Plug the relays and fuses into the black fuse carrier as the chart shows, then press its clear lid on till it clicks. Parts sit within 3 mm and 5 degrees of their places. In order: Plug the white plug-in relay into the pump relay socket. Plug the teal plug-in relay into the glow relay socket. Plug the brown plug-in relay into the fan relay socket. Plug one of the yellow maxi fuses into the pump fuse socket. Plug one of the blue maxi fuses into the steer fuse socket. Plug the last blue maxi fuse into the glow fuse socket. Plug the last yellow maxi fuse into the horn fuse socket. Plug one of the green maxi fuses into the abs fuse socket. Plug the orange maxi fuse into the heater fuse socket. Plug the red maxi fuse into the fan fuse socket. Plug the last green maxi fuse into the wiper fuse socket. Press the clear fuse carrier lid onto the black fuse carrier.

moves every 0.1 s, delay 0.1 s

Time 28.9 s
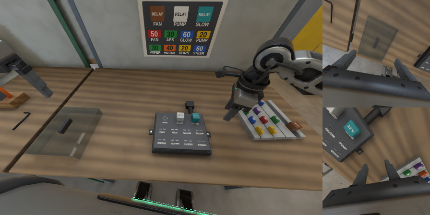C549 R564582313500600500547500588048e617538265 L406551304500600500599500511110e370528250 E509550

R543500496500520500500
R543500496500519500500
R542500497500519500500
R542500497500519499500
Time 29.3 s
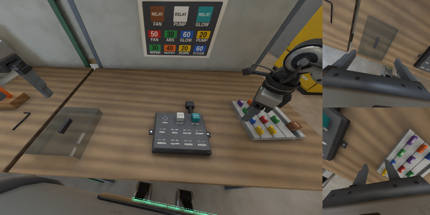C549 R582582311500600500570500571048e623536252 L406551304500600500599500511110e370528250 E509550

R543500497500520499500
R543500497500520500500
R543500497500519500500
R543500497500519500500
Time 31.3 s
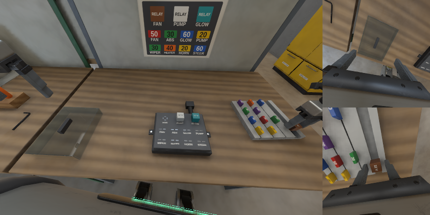C549 R634596307500600500600500503048e628536236 L406551304500600500599500511110e370528250 E509550

R500500500
R500500500500500500460
R500500500500500500460
R500500500500500500467
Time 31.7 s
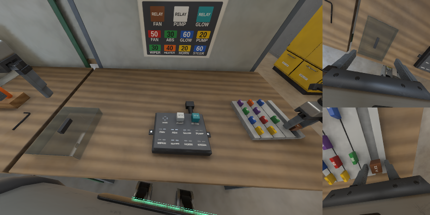C549 R634597307500600500600500503033e628536236 L406551304500600500599500511110e370528250 E509550

hold
R500498500
R499484500
R496469501
R483462502500496500500e501490500
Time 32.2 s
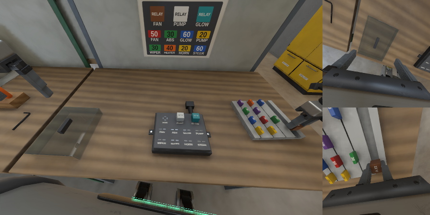C549 R634595307500600500600500503027e628536236 L406551304500600500599500511110e370528250 E509550

R468464502500491500500e501489502
R456473502500486500500e499496505
R449485503500483500500e498501511
R445495504499481500500e497503516
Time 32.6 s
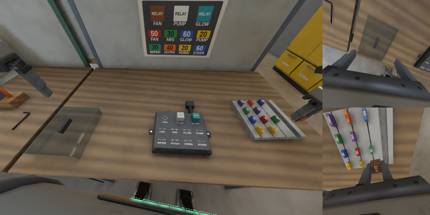C549 R622580308500600501599500515027e628532236 L406551304500600500599500511110e371528250 E509550

R443499504499481500500e496502520
R443500504500481501500
R444500504500480501500
R444500504500480501500
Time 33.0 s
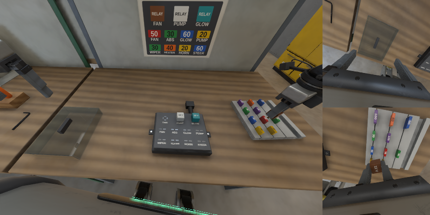C549 R598578310501600500591499542027e626533244 L406551304500600500599500511110e370528250 E509550

R443500504500481500500
R443500504500481500500
R444500503500481500500
R444500503500481501500
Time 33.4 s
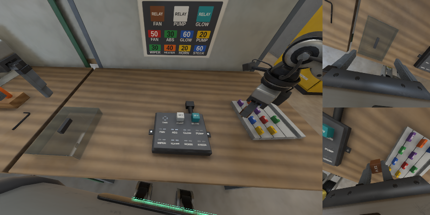C549 R574578311501600500575499566027e621536258 L406551304500600500599500511110e370528250 E509550

R444500504500481501500
R444500504500481500500
R444500504500481500500
R444500504500481500500e463497535
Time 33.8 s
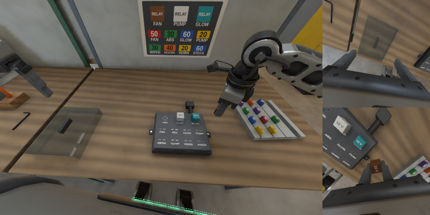C549 R550579313500600500553500585027e609538275 L406551304500600500599500511110e370528250 E509550

R444500504500481501500e462487532
R444500504500480501500e458487530
R444502504500481500500e454494527
R446508504500482500500
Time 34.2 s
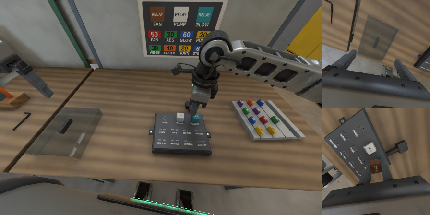C549 R526579315500600500527500596027e592535289 L406551304500600500599500511110e370528250 E509550

R450512503501484501500
R464519502500490501500
R479522502
R491516501
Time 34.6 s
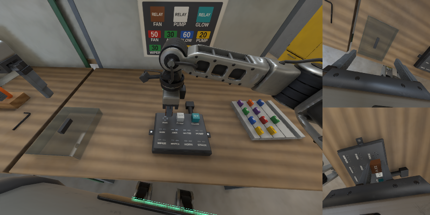C549 R505584316501600500505500600027e574536297 L406551304500600500599500511110e371528250 E509550

hold
hold
hold
hold
R501503500
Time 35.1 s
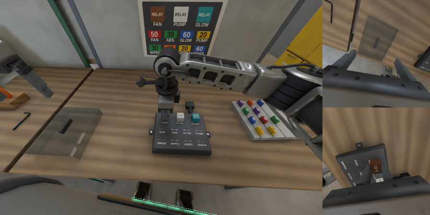C549 R503588316500600500505500600027e572538297 L406551304500600500599500511110e370528250 E509550

R501506500
R500508499
R500509500
R500506500
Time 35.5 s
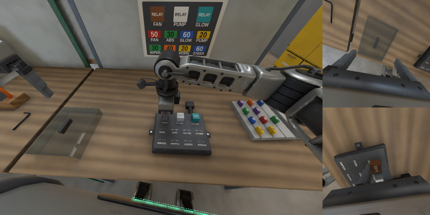C549 R503590316500600499505501600027e572540297 L406551304500600500599500511110e370528250 E509550

hold
R500504500
hold
R500504500
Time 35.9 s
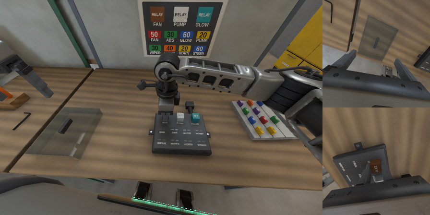C549 R503591316500600500505500600027e572540297 L406551304500600500599500511110e370528250 E509550

R500507500
R500511500
R500515500500500500500
R500515500
R500506500
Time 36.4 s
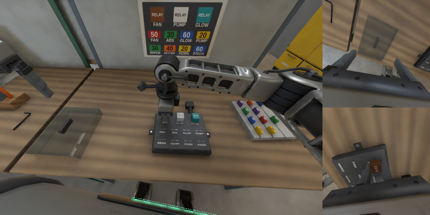C549 R503593316500600500505500600027e572541297 L406551304500600500599500511110e370528250 E509550

R500499500
R500498500
hold
hold
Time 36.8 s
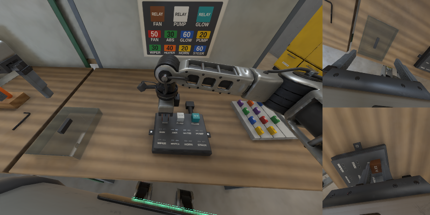C549 R503592316500600500505500600027e573541296 L406551304500600500599500511110e370528250 E509550

hold
R500498500500500500521
hold
hold
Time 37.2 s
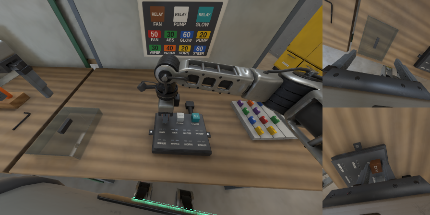C549 R503592316500600500505500600048e573541296 L406551304500600500599500511110e370528250 E509550

hold
R501498500
R508485499500502500500
R517472498500505500500
R530475496500510500500
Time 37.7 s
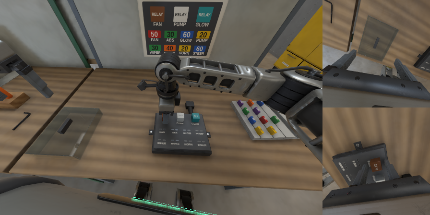C549 R504589316500600500506500600048e574539296 L406551304500600500599500511110e371528250 E509550

R540486495500516500481
R546495494500519500500
R546498494500520500500
R546500494499520500500
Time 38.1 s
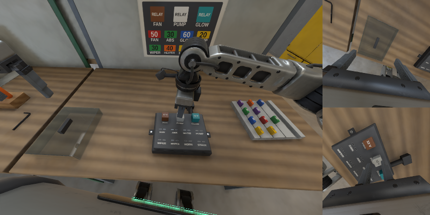C549 R520582314500600501526499596029e588536291 L406551304500600500599500511110e370528250 E509550

R546500494499520500500
R546500494500519500500
R545500494500519499500
R545500495499519499500
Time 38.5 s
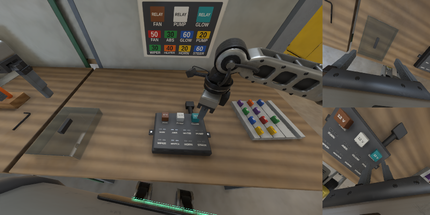C549 R540582311499600500553500585029e604536280 L406551304500600500599500511110e370528250 E509550

R545500495499519500500
R546500494500520500500
R546501494500520500500
R545500495500519499500
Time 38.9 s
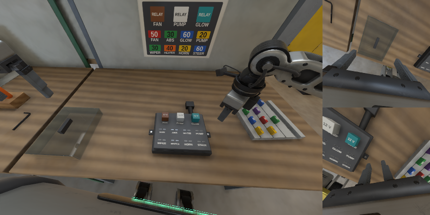C549 R559582309500600500575500566029e617536266 L406551304500600500599500511110e370528250 E509550

R545500495500519499500
R546500494500520500500
R546500494500520500500
R546500495500519500500
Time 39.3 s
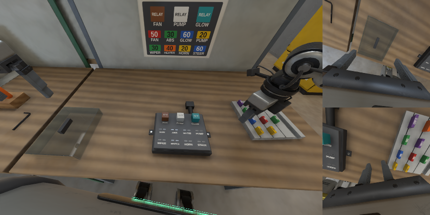C549 R579582307500600500591500541029e624534251 L406551304500600500599500511110e370528250 E509550

R545502495500519500500
R545505494500519500500
R544509494500518499500
R535515496500512499500
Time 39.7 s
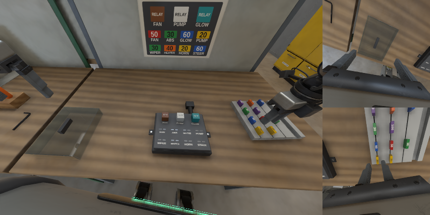C549 R598583304499600500599501514029e628533238 L406551304500600500599500511110e370528250 E509550

R523519497
R511513499
hold
R500500500500500500500
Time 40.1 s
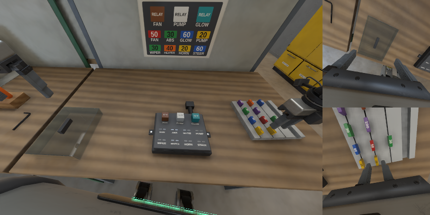C549 R609589303500600500600500503029e628533233 L406551304500600500599500511110e370528250 E509550

hold
R500502500
R500511500
R500521500
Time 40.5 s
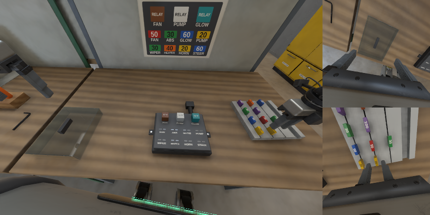C549 R609590303500600500600500503029e628533233 L406551304500600500599500511110e370528250 E509550

R500521500
R500515500
R500508500
hold
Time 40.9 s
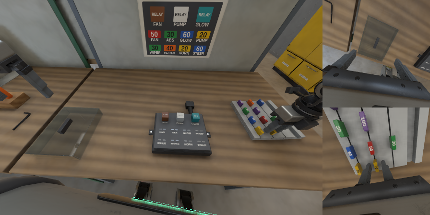C549 R609598303500600500600500503029e628534234 L406551304500600500599500511110e370528250 E509550

hold
R500499500500500500471
hold
hold
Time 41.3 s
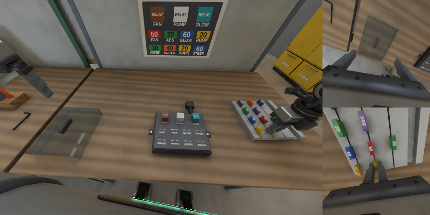C549 R609598303500600500600500503008e628535234 L406551304500600500599500511110e370528250 E509550

R500500500
R500498500
R499485500
R497471500500499500500
R488464500500495500500
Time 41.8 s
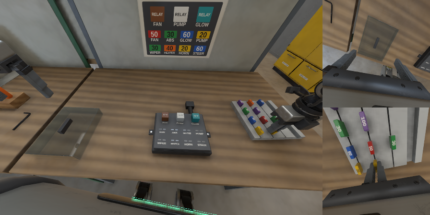C549 R609595303500600500600500503008e628534233 L406551304500600500599500511110e370528250 E509550

R479465500500490500500
R472475500499485500500
R470485499499482500500e499495513
R470492499500481500500e498496513
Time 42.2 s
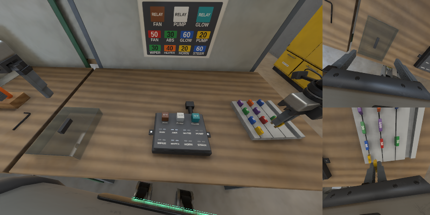C549 R601582303500600500599500517008e628533236 L406551304500600500599500511110e370528250 E509550

R470495500500481500500
R470498499500481500500
R470499500500481501500
R470500499500481501500
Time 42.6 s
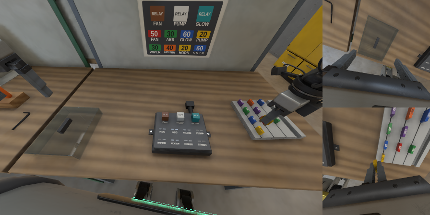C549 R589578302501600500590499543008e627531242 L406551304500600500599500511110e370528250 E509550

R470500499500482500500
R470500499500482500500
R470500500500481500500
R470500500500481500500
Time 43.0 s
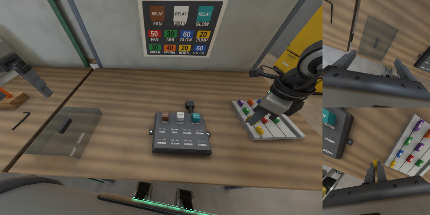C549 R576578302500600500575499566008e625532250 L406551304500600500599500511110e370528250 E509550

R470500500500481500500
R471500499499481501500
R471500499499481501500
R470501499500481500500
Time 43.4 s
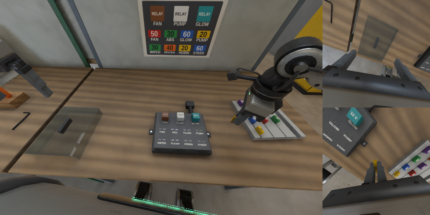C549 R563578302500600500553500585008e620534260 L406551304500600500599500511110e370528250 E509550

R470501500501481500500
R470502500500481500500
R470504500500481500500
R470508500500482500500
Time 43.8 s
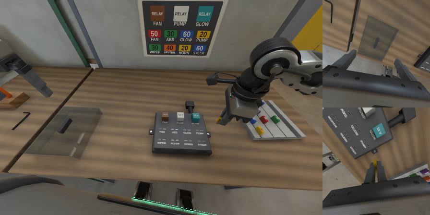C549 R550579302500600500527500596008e614535270 L406551304500600500599500511110e370528250 E509550

R471511499500484501500
R476517499500490501500e483507515
R483521500e489508509
R491514500
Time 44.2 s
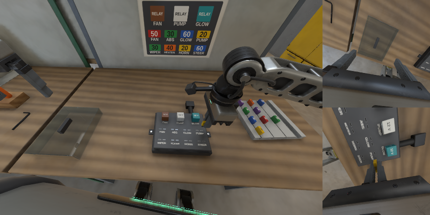C549 R538584301500600500505500600008e606538278 L406551304500600500599500511110e371528250 E509550

hold
R500500500
hold
hold
R501503500
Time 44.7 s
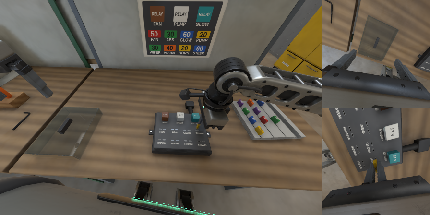C549 R536588301500600500505500600008e604540279 L406551304500600500599500511110e370528250 E509550

R501506500
R501508500
R500509500
R500507500
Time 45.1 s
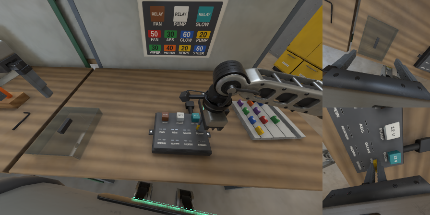C549 R536590301500600500505500600008e605541279 L406551304500600500599500511110e370528250 E509550

hold
R500502500
hold
R500502500
R500506500
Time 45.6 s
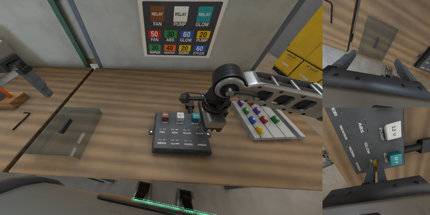C549 R536591302500600500505500600008e605541279 L406551304500600500599500511110e370528250 E509550

R500510500
R500512500
R500512500
R500504500
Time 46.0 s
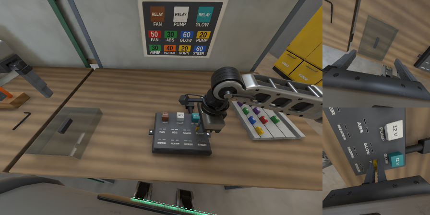C549 R536593302500600500505500600008e605542279 L406551304500600500599500511110e371528250 E509550

R500499500
R500498500
hold
hold
hold
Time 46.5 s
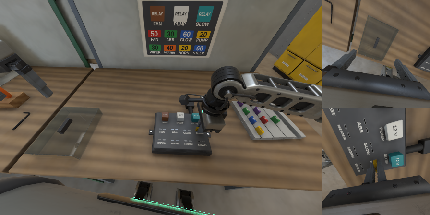C549 R536593301500600500505500600008e605542278 L406551304500600500599500511110e370528250 E509550

R500498500500500499521
hold
R500498500500500500500
hold
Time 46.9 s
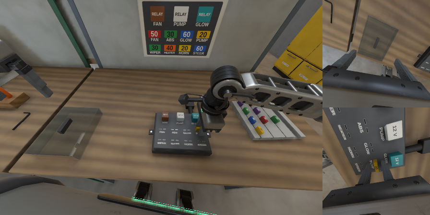C549 R536592302500600500505500600029e604542279 L406551304500600500599500511110e370528250 E509550

R501498500
R506485501500502500500
R512473502500504500500
R518476504500510500500
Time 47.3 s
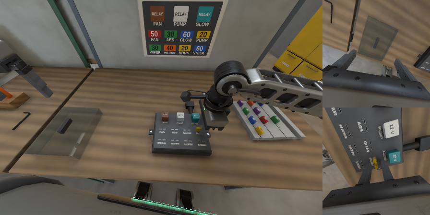C549 R538588302500600500506500600029e605541278 L406551304500600500599500511110e370528250 E509550

R523487505500516500500
R525494506500519500500
R525496506500520500500
R525497506500520500500
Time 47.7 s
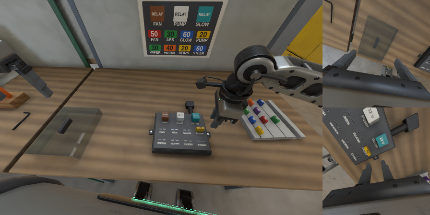C549 R547582304500600500529500596029e611537273 L406551304500600500599500511110e370528250 E509550

R525499505500520500500
R525500505500520500500
R525500506500519500500
R525500506500519500500
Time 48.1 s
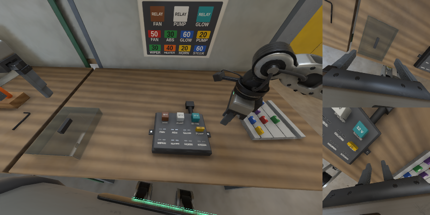C549 R558582306500600500556500583029e616536266 L406551304500600500599500511110e370528250 E509550

R525500505500519500500
R525500505500520499500
R525500506500520499500
R525500506500519500500
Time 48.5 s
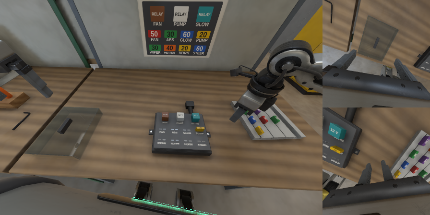C549 R569582309500600500578500563029e620535260 L406551304500600500599500511110e370528250 E509550

R524500505500519500500
R525501505500519500500
R525501506500519500500
R525502506500520500500
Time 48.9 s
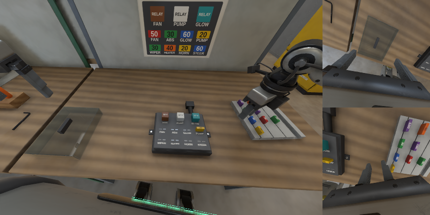C549 R580582311500600500592500539029e623535254 L406551304500600500599500511110e370528250 E509550

R525503506500520500500
R525505506500519500500
R524507505500518500500
R522513504500512499500e502500494
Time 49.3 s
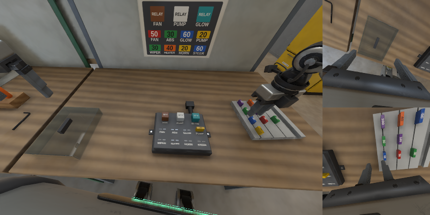C549 R590583314500600500599500510029e624535251 L406551304500600500599500511110e370528250 E509550

R518517504e502499495
R511513503e501501497
hold
R500500500500500500500
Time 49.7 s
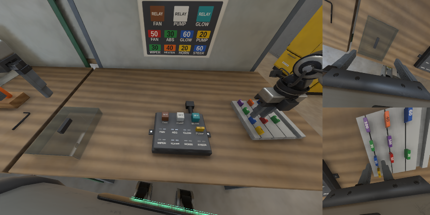C549 R597589315500600500600500503029e625535249 L406551304500600500599500511110e370528250 E509550

hold
R500502500
R500511500
R500521500
R500521500
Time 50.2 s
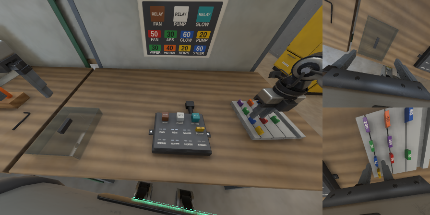C549 R597591315500600500600500503029e625536249 L406551304500600500599500511110e370528250 E509550

R500515500
R500508500
hold
R500500500
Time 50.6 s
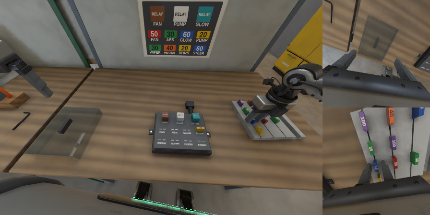C549 R597597315500600500600500503029e624538249 L406551304500600500599500511110e370528250 E509550

R500500500500500500471
hold
hold
hold
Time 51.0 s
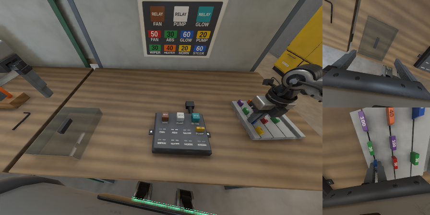C549 R597598315500600500600500503008e624538249 L406551304500600500599500511110e370528250 E509550

R499497500
R499484500
R498471499500499500500
R490465495500495500500
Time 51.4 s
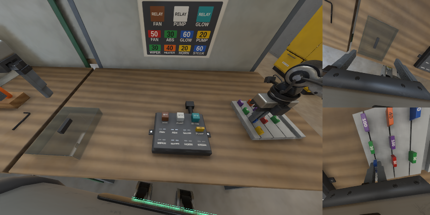C549 R596593315500600500600500503008e624537249 L406551304500600500599500511110e370528250 E509550

R482467492500490500500
R477475491500486500500
R475484491500483500500
R475492490499481500500
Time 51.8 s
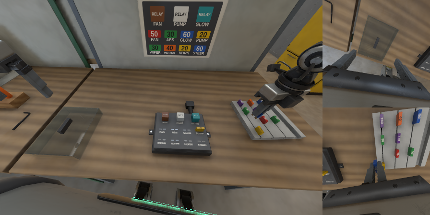C549 R589581312500600501598499519008e625534249 L406551304500600500599500511110e370528250 E509550

R475495490499481500500
R475497490500481501500
R475498490500481501500
R475500490500481500500e497499508
